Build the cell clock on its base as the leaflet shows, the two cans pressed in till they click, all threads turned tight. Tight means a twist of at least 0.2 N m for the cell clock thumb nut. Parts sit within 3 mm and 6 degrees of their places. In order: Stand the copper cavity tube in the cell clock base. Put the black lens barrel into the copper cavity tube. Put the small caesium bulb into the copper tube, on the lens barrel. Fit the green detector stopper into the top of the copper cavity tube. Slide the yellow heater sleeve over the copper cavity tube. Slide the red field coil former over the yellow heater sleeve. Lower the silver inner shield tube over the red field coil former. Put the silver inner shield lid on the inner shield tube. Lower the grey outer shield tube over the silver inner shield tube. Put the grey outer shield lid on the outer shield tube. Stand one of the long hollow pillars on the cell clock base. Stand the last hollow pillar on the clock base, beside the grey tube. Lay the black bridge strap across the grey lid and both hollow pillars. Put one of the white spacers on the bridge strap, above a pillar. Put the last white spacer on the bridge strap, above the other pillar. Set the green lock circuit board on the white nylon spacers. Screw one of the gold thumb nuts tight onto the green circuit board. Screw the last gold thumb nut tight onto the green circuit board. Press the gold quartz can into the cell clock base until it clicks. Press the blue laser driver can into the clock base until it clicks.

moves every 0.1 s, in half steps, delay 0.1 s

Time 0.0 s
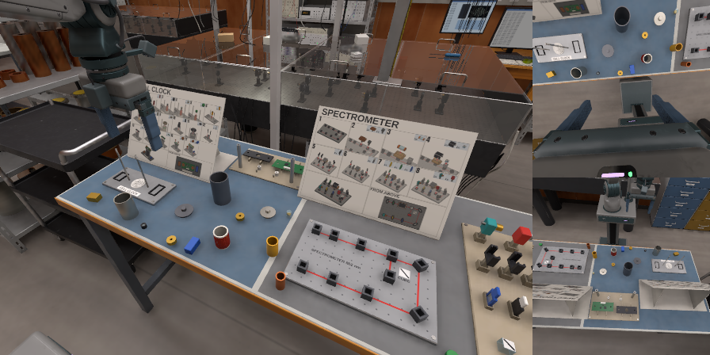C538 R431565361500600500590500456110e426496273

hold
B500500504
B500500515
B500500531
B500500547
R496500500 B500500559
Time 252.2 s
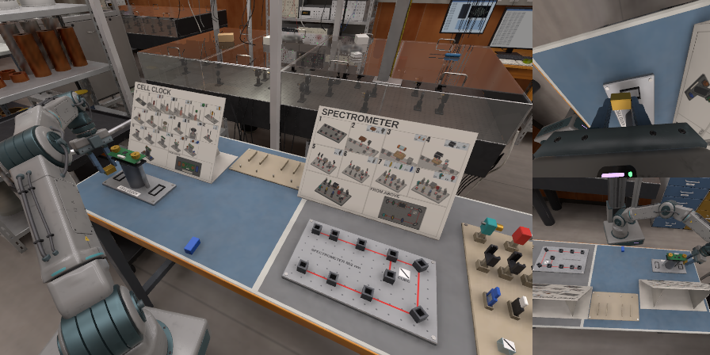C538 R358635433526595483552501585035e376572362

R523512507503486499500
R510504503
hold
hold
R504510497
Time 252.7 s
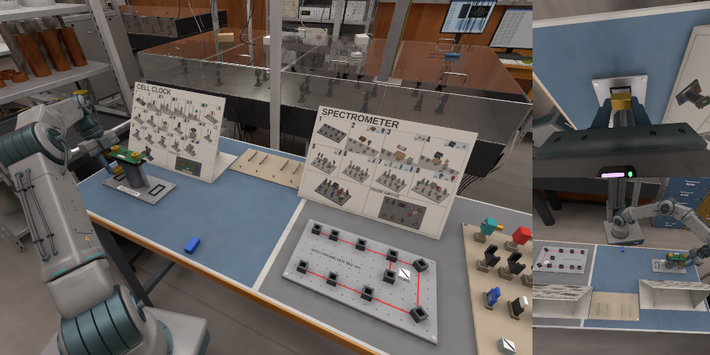C538 R362637434528595486544500590035e378569361

R506520496499498502500
R505524498
R502518501500500500500
R500512500
hold
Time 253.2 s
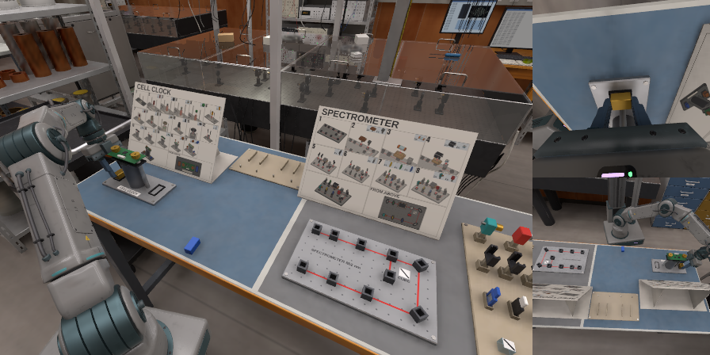C538 R363641434528595486544500590035e378569361

hold
R500506500e493504497
R500510500
R500516500
R500520500
hold
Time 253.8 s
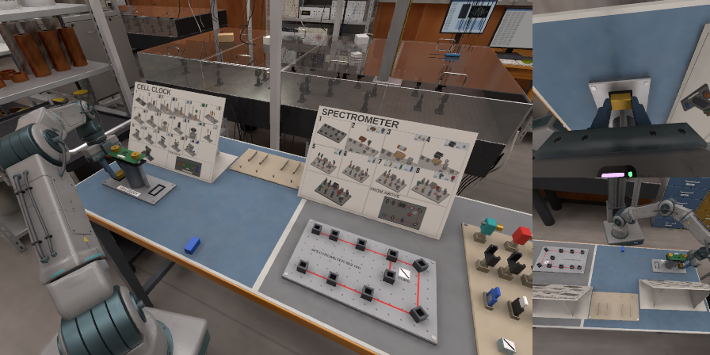C538 R363642434528595486544500590035e377570361

hold
R497508501
R498498499
R500494500
hold
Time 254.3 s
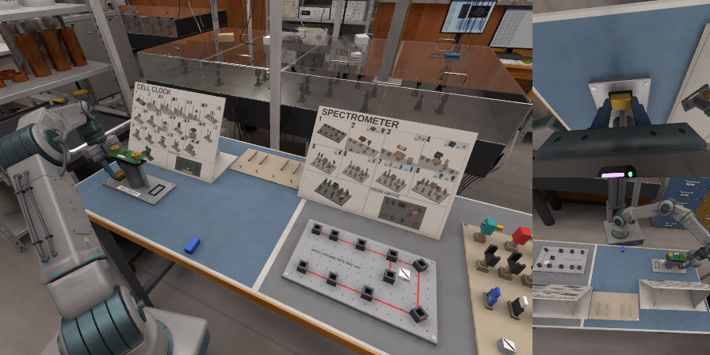C538 R363642434528595486544500590035e377570361

hold
R500498500
hold
hold
hold
R500500500
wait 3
R500500500500500500510
R500500500500500500508
hold
hold
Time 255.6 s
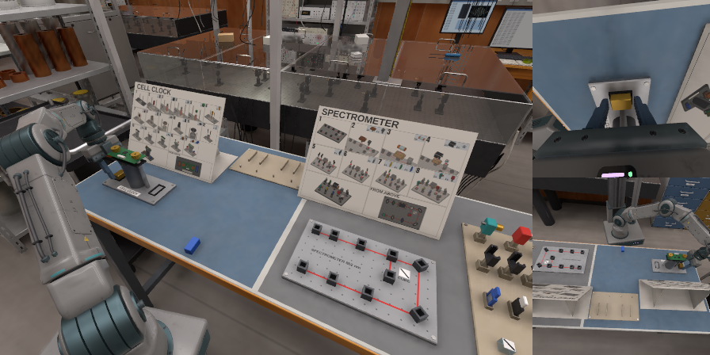C538 R363642434528595486544500590043e377570361

R500494500
R500476500
R500452500
R501424498499500502500
R504404497
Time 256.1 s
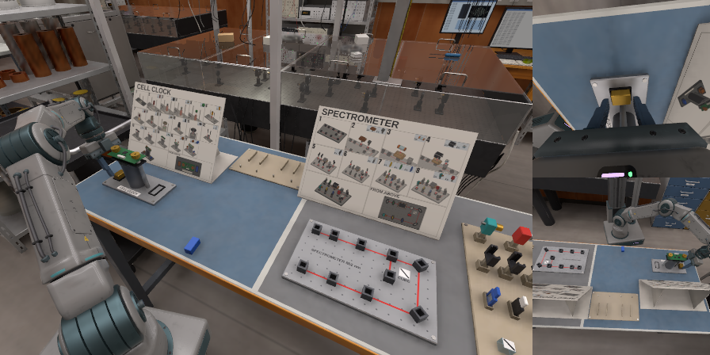C538 R362635434528595486544500590043e378568360

R507392495
R509392491502500501517
R514406485
R525426476501500503500
R546456460501500507500
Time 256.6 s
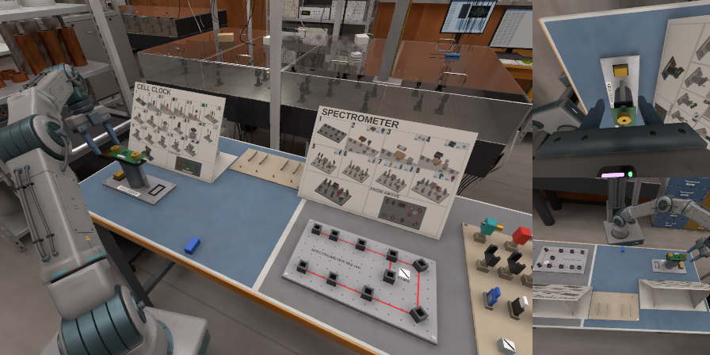C538 R364612432527595487544500590060e382563359

R562480443504498511500
R574494429507498514500e555404400
R577500426508498515500
R580502425508498515500
R582506426507498517500
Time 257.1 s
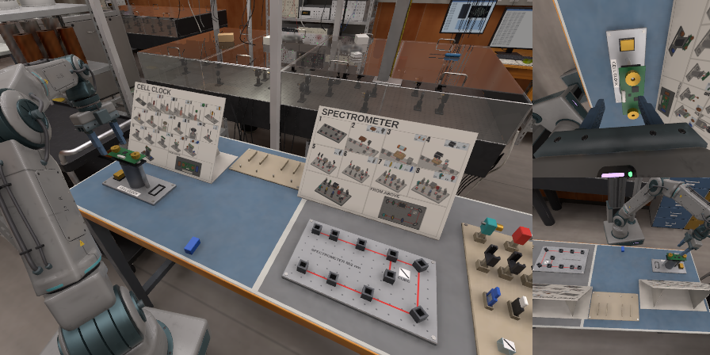C538 R379606418518598491543500590060e394543339

R580514425507498517500
R579522427507498517500
R577528428506498516500
R574534429506498516500
R573538431507498517500
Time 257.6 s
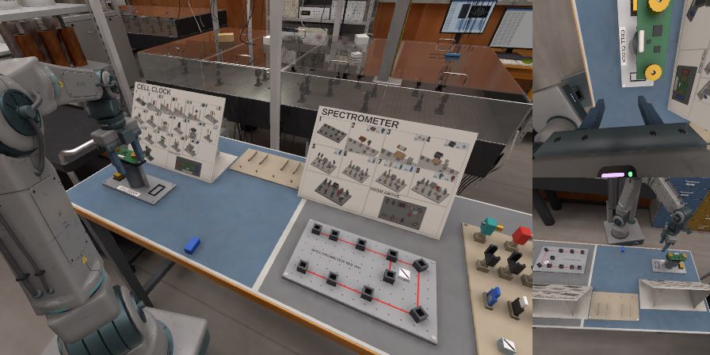C538 R402611398502600499541500591060e418529312

R574538429507498517500
R576540430507498517500
R573542431506498516500
R572542432506498516500
R572540432507498514500e545506439
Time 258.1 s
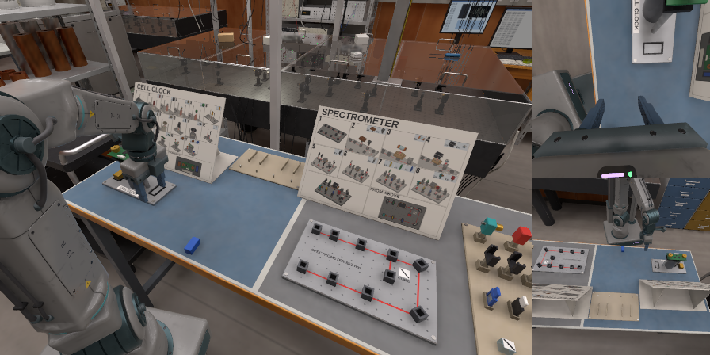C538 R419620382488599505539500592060e429528297

R573542431507498514500
R571542430505498513500
R569544433505498513500
R564542440504498511500
R549538453503498508500
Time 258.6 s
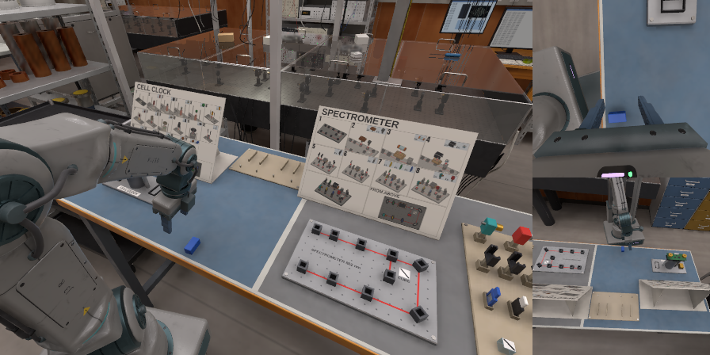C538 R437631365475596510537500593060e438530283

R533528469
R516516485502500501500
hold
hold
hold
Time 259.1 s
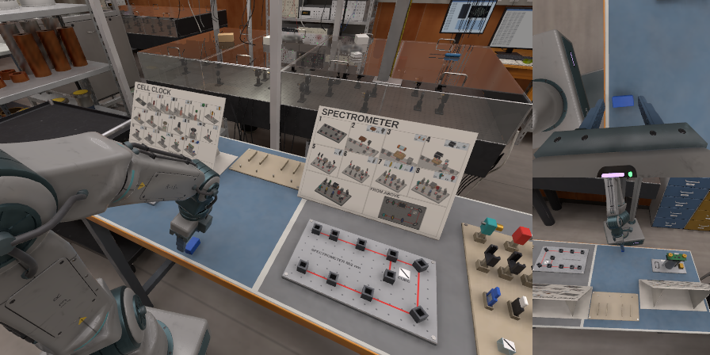C538 R445637357471595512537500593060e440531281

hold
R502502501
R504512502
R505526504
R503534504
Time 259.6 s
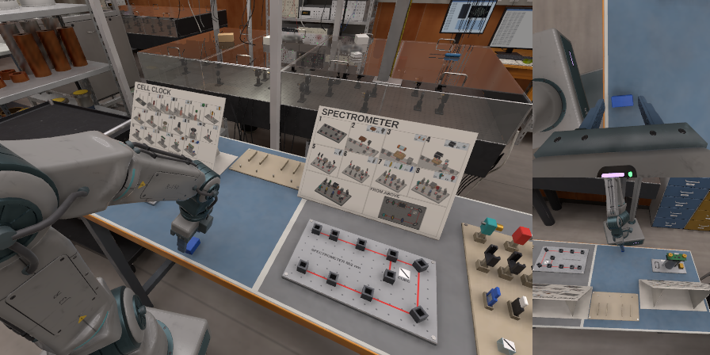C538 R446639358471595512537500593060e439530284

R500532500
R501520498
hold
hold
R500500500500500500472
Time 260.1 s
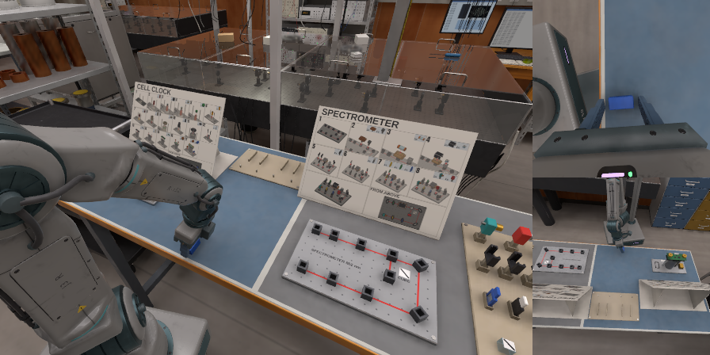C538 R446644358471595511537500593060e438529290

hold
hold
hold
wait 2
R499484502
R497468505
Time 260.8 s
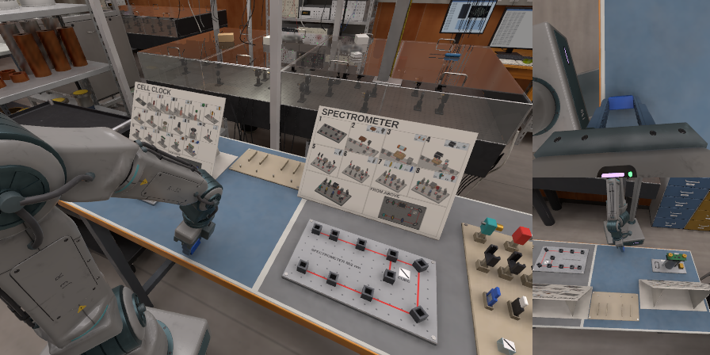C538 R446644358471595511537500593043e438529290

R486460520
R470464539
R453470562497502501500
R441476576
R434482586500504500500
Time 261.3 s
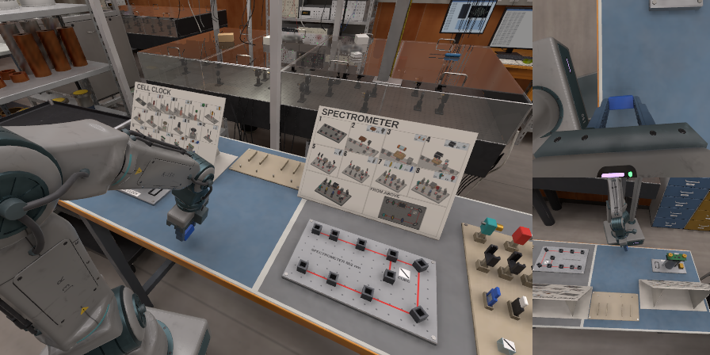C538 R439635367471595511538501593043e436529292

R431486589502504501500
R434490588502504501500
R434492588502504501500
R434494588502504501500
R434494588502504501500
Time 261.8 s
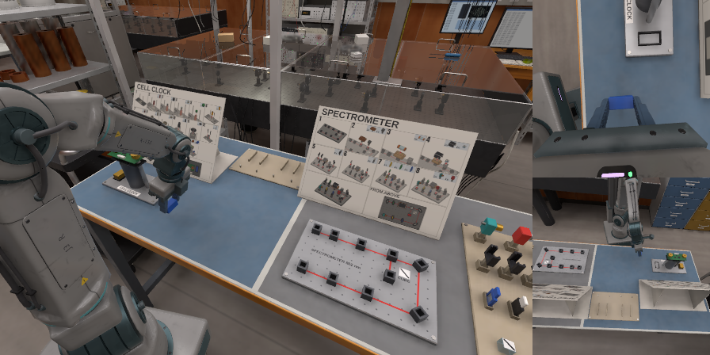C538 R423632387472595512540501592043e425528307

R435496591502504501500
R435500589502506501500e435524571
R441508578
R451516565
R471524542
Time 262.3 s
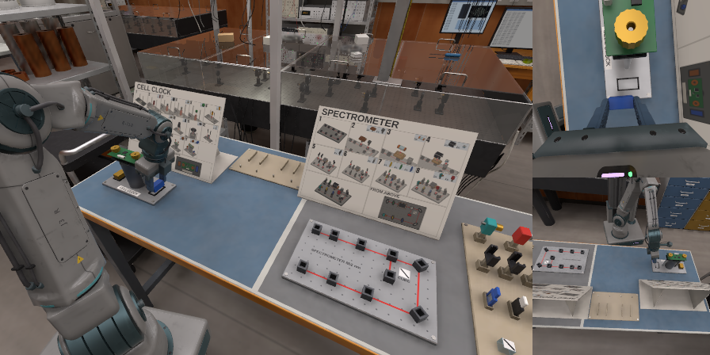C538 R406632409472595513543500590043e409533325

R488528521
R496518505
R500506500500502500500
hold
hold
